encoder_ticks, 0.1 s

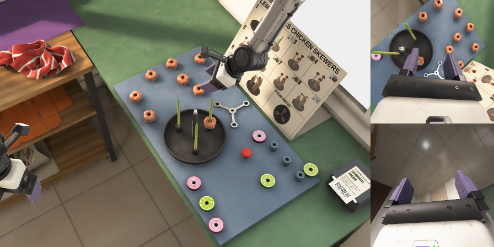R joints 75 5 -89 63 -103 83 -122, 599 20 397, 0 0 -100, 0 100 0, 94. L joints -49 85 -25 110 129 -28 47, 106 405 232, -10 -63 -77, -99 16 0, 56. Torso joints 635. Base. Camera 917 436 1219, -54 -7 -84, -13 99 0
2902,2110,1034,2767,876,2990,664,94,1494,3020,1767,3301,3521,1730,2587,56,635,0,0,2048

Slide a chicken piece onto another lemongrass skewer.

2903,2110,1034,2766,876,2991,664,94,1582,2914,1697,3254,3306,1642,2641,56,635,0,0,2048
